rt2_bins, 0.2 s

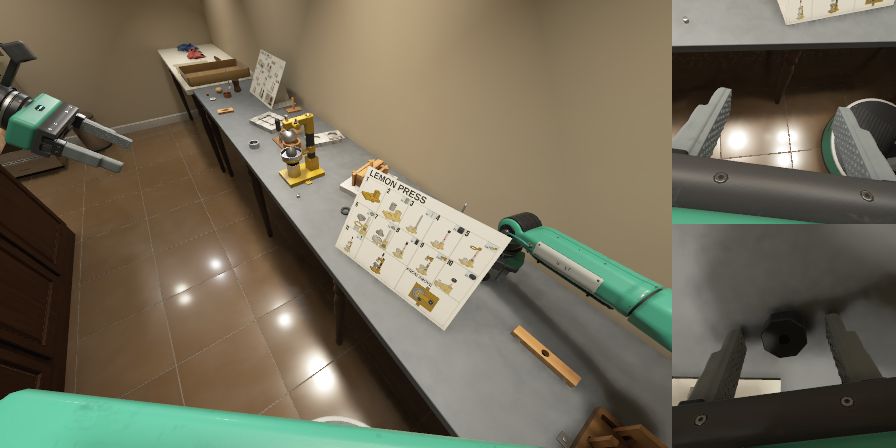R 618 -420 21, 0 0 -100, -47 -88 0, 63. L 528 458 449, 31 -65 -69, -90 -43 0, 80. Base. Camera 135 8 701, 69 6 -72, 9 -100 0

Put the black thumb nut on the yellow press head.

0 128 128 125 128 128 128 109 128 128 128 128 128 128 69 128 128 128
